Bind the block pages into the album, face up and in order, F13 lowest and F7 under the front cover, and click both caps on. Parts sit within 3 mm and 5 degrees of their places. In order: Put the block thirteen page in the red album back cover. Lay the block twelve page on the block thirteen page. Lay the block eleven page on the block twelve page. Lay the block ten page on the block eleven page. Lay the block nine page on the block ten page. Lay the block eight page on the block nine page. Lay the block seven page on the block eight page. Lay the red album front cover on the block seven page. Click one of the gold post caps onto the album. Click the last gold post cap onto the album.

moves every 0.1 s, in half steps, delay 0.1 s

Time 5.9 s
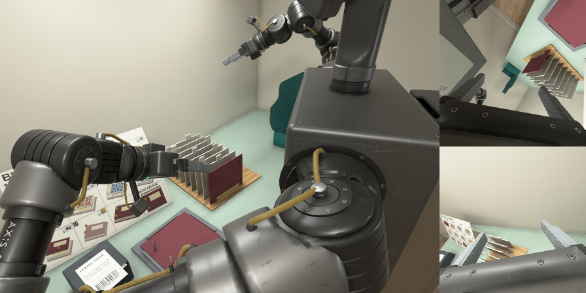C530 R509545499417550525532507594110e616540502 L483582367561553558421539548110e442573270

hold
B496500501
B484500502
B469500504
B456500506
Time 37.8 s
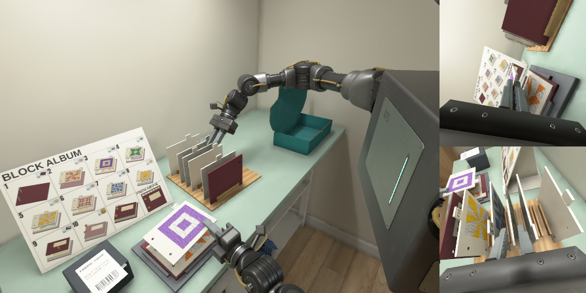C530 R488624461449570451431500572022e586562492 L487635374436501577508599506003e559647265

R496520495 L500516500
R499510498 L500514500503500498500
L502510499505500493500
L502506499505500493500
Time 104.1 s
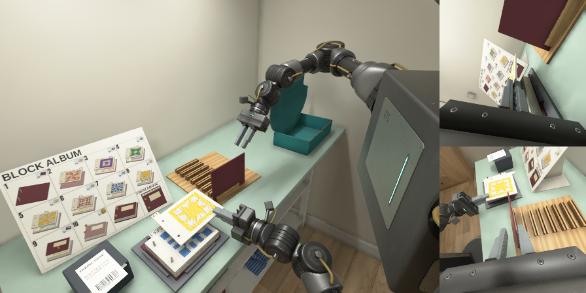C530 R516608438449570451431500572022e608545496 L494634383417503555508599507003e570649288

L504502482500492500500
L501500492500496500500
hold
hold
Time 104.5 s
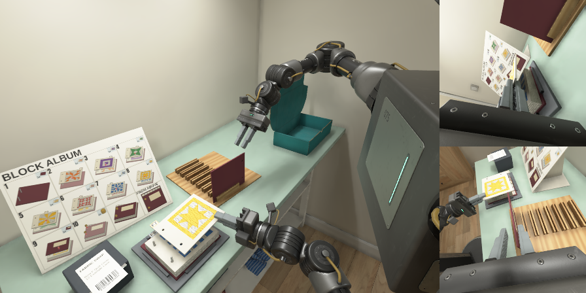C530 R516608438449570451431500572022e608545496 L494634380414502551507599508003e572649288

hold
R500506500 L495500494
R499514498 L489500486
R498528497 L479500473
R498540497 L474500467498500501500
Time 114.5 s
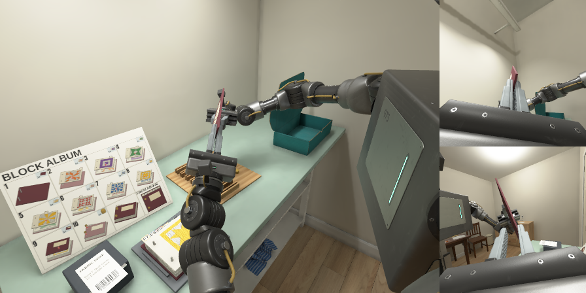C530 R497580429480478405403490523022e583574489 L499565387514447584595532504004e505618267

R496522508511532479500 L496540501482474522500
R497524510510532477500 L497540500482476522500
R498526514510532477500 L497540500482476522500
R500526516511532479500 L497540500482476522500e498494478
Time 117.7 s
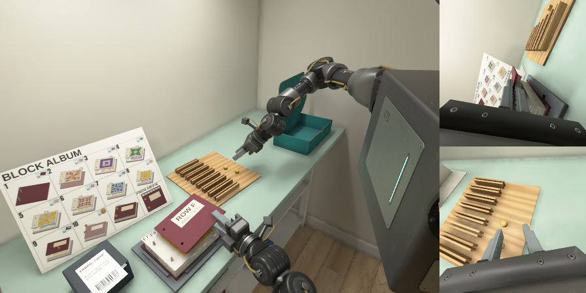C530 R513638471434573520530500595040e604560496 L493634382436499577508599508004e544643267

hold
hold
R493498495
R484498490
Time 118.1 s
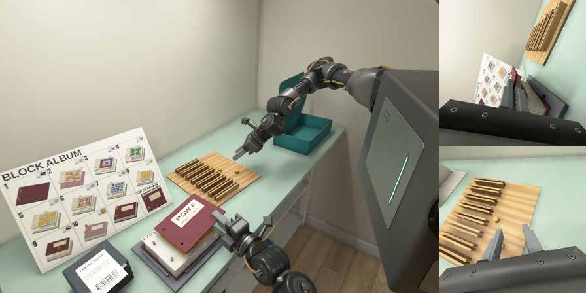C530 R513638471434573520530500595040e604560496 L493634382436499577508599508004e544643267

R470500481502502499500
R458502472
R450500468e426492487
R454500470
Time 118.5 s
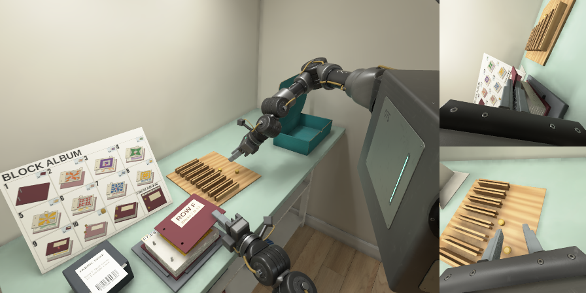C530 R507638467435573521530500595040e595560495 L493634382436499577508599508004e544643267

R466500479
R479500486499500498500
R491498495
hold
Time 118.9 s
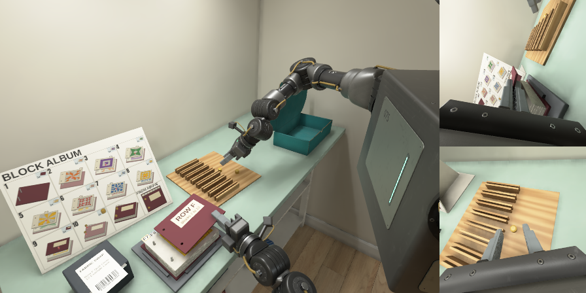C530 R499638462435573521531500595040e584559492 L493634382436499577508599508004e544643267

hold
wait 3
R502502499
hold
hold
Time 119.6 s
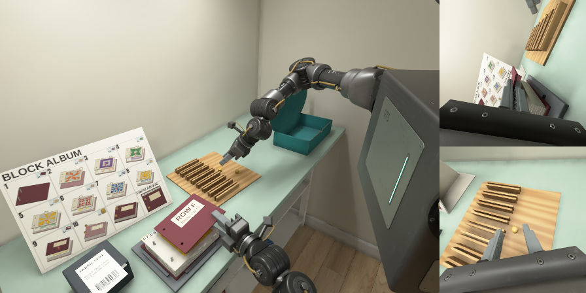C530 R499639462435573521530500595040e584559492 L493634382436499577508599508004e544643267

hold
R498504501 L494500492
R497508502 L488500484
R492516503 L480498475
R487524503501500502500 L476498466498500501500
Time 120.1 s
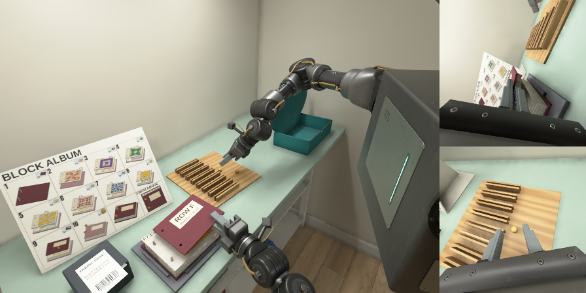C530 R499639462435573521530500595040e584560492 L492634381436499577508599508004e543643265

R485532504 L477500467
R487532505 L481502476
R487530505 L491506489
R488528504 L498510497
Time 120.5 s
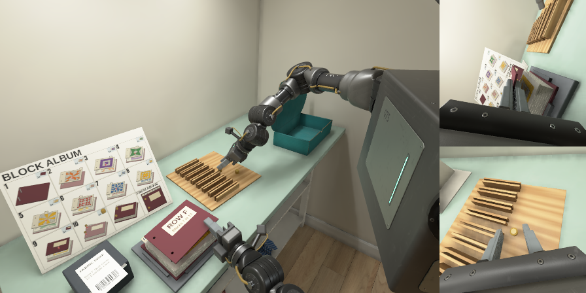C530 R496645463435573521530499595040e582564491 L487634375436499577507599507004e540640259

R491528502 L500514500
R498530504 L498516501
R497532505 L495514504502500499500
L494512505
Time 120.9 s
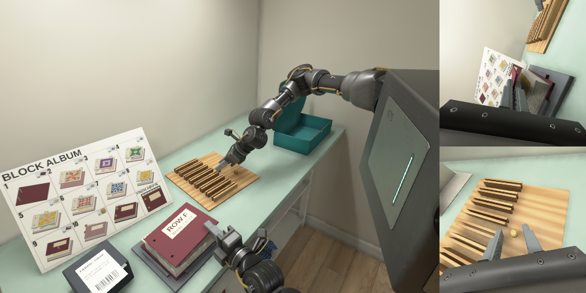C530 R494646463433571521531501595039e582566491 L488636374436499577507600507004e541640259

L494510502502502496500
R498530504502500493500
L492506503502500496500
hold
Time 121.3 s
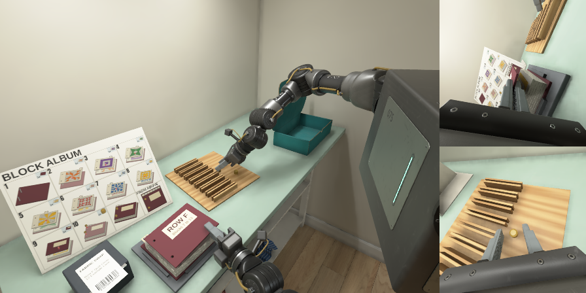C530 R494646463432571520530502595039e583566491 L488637374437498577506599508004e541640258

hold
R498520504 L495498504
R498508504503500495500 L495492504
R500490503502500496500 L497484505
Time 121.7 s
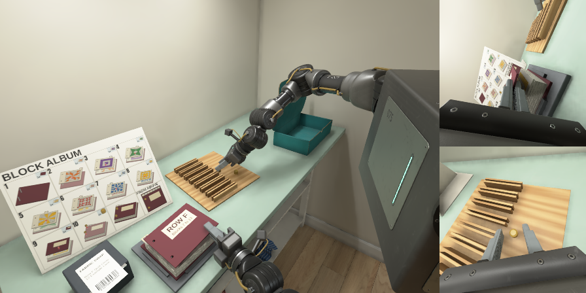C530 R494646463432571520530502595040e583566491 L487637374436498577507599508004e541641259

R500472500500500500500 L502482506
R502462499501494502500 L510484513
R504470499501486502500 L518492519
R503484500500476500500e526484510 L524498527498500501500e508510529
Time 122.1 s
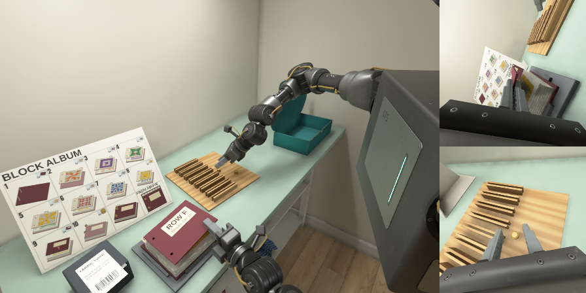C530 R494641463432571518527502596040e586563492 L488634376436499577508599509004e541641261

R500494503500468500500 L525502531e512510531
R501498504502464499500 L518500526498498501500e512508529
R502496503503462500500 L512500516
R503496500501462502500
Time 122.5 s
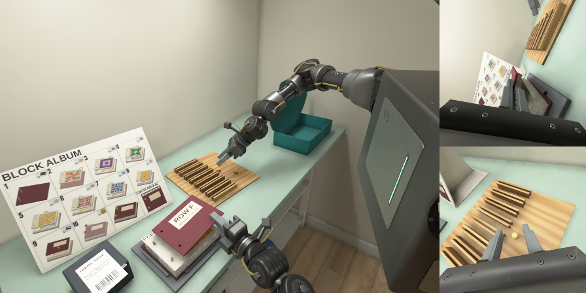C530 R495640464430571505508501600040e590561494 L492634381436499577508599508004e543643266

R504496499500462500500 L503500500
R504498502499462498500
R505498503502462499500
R505498503502462499500
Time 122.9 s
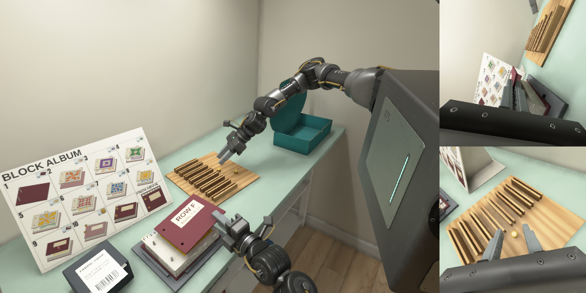C530 R495639464432571486480501598040e595560495 L493634382436499577508599507004e544643267

R504498502502462499500
R504496502500462500500
R504496502500462500500
R505498503502464499500
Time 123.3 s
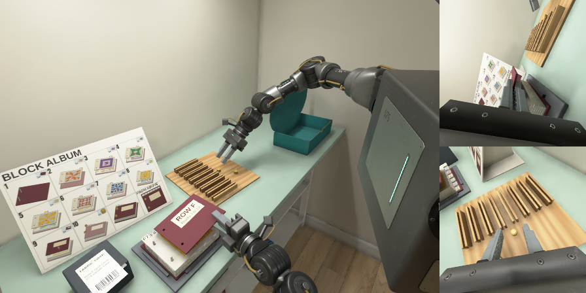C530 R496639465439572466451500587040e594559495 L493634382436499577508599507004e544643267

R505498503502468499500
R506500501500476497500
R503500500499484498500
R503500500500492500500
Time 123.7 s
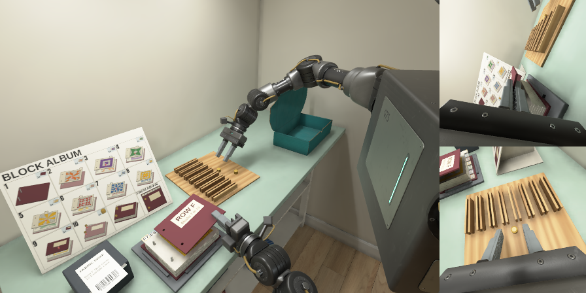C530 R497638465448573456435500576040e591558494 L493634382436499577508599507004e544643267

hold
hold
hold
R498504497 L494500492
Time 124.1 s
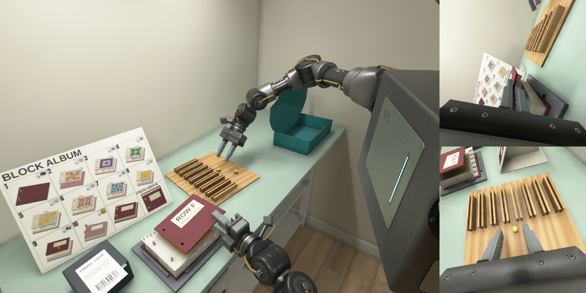C530 R498638466449573454432500574040e590557494 L493634382436499577508599507004e544643267

R495510497 L488500484
R493518495 L479500473500502503500
R491526492 L474500467
R490530490 L477500470
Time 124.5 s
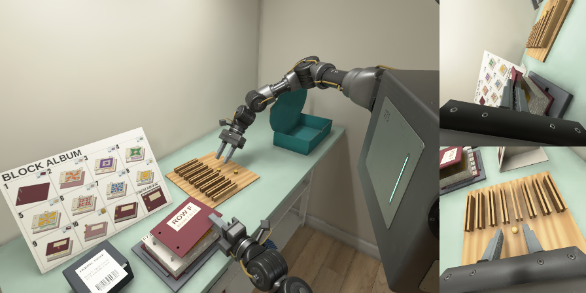C530 R496642464449573454432500574040e588559493 L489634377436499577507600507004e541641262

R489532489 L483500478
R490532490 L491504489
R491530492 L498510497
R492522493 L502514499
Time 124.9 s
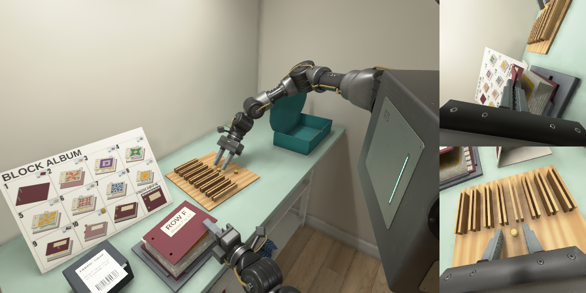C530 R494648463449573454433500574040e585562492 L487635374436499577507599507004e540640259

R495514494 L502514499
L499512498502502499500
L499508498503502498500
L500504500
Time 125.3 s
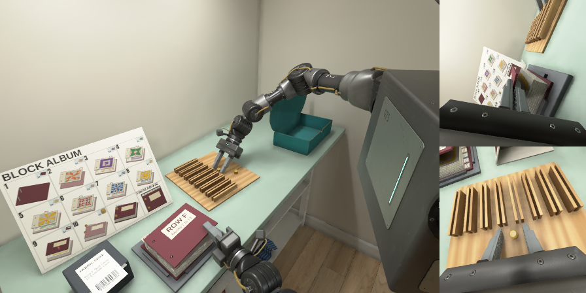C530 R493650462449573454433500574040e583565491 L487638374437499578508599508004e540640258

hold
hold
hold
R500500500500500500460 L502500499500500500511
Re494492499
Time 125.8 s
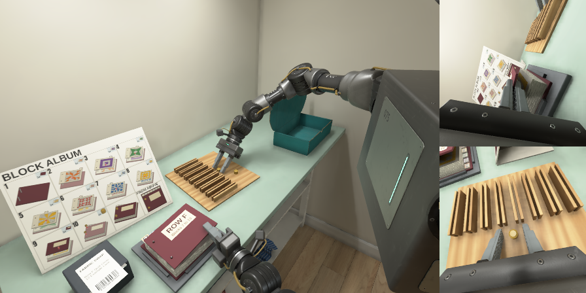C530 R493650462449573454433500574040e583564491 L487638374437498578508599508004e540640258

hold
hold
hold
hold
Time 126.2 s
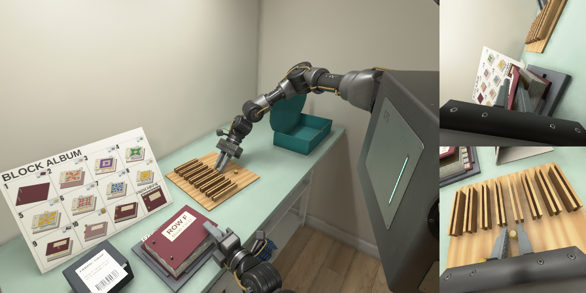C530 R493650462449573454433500574017e582563491 L487638374437499578508599508015e540641258

R502496499 L503500498
R500488500 L508500491
R500474500 L515500480
R502460499 L524500469
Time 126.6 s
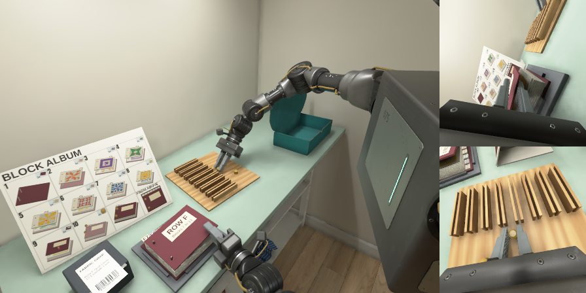C530 R493649462449573454433500574017e583563491 L488638373437499578508599508015e541641258

R499448496 L530498464
R496446488 L533498464
R487456467502504499500 L544496465503508500500
R476470443499510498500 L561496465504518499500
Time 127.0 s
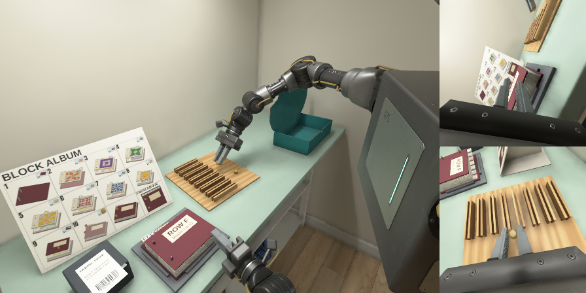C530 R492638459449573455433500575017e585557492 L496638365438498579508599509015e546640248

R464480419499514498500 L567492468507524499500e498470436
R460486404500514500500 L557492476507522499500e492472448
R459490400501514502500 L536494484504514499500
R457492399500516500500
